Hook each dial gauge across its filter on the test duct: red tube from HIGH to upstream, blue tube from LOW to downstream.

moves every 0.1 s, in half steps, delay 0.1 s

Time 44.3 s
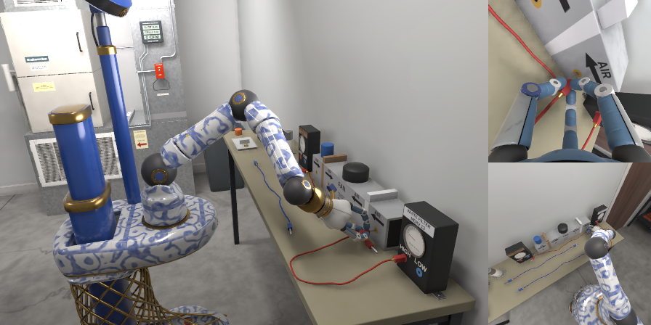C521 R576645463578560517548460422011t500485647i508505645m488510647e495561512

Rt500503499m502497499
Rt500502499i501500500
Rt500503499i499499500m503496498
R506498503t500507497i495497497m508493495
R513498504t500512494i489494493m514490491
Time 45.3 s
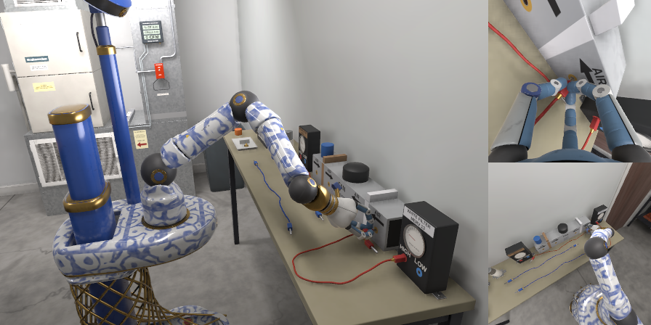C521 R580644464578560517548460421005t500487646i503501642m489508646e496562512

R533504508t500525484i479488482m529482477
R532506507t500527482i477487479m531481474
Rt500521487i482490485m525485482
R509504502t500508496i494497496m509495495
R503504503t500499500i501501501m500501500
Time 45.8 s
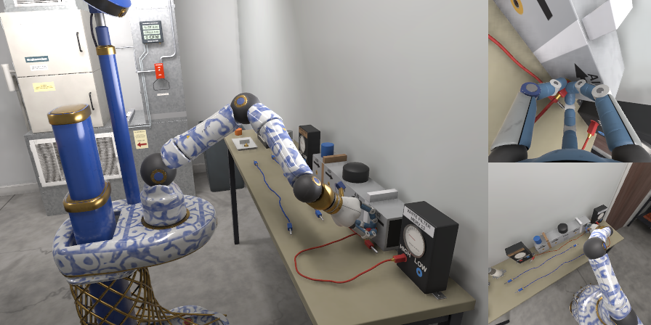C521 R583644465578560517548460422004t500486646i502500641m488507645e496564512

R501504501t500499500i502501501m499501500
R499504501t500498500i502501501m499501500
R496502499t500498500i503501501m498500500
R493500499t500494500i508505501m495502500
R484498497t500494500i512507503m492502500
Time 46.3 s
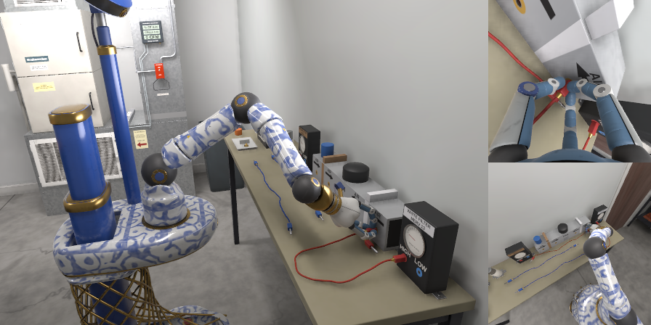C521 R582645465578560517548460422010t500483646i504502642m486510646e496563512

R476496494t500496500i512507504m494502501
R470500495i509505503m498501501
R468504493i505503502
R480504495i503502501
hold
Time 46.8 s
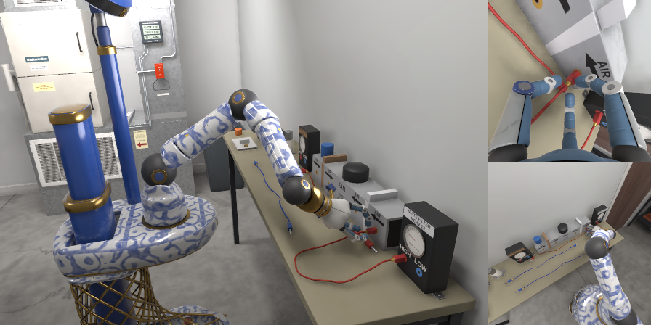C521 R575645463578560517547460422027t500478646i517510646m481511647e494560512

hold
hold
hold
R483484501e490488508
R465470509500496500500e479474511
R454464534500488500500e468462514
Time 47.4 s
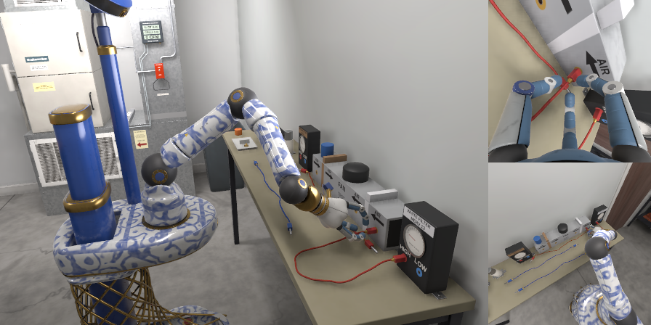C521 R571642464578560518549460422028t500478646i518510646m481511647e492557513

R451468564500480500500e460456521
R454478593500472500500e459460528
R462488611501468499500e463468532
R468496619503466500500e468476533
R471500622501466501500e471480533
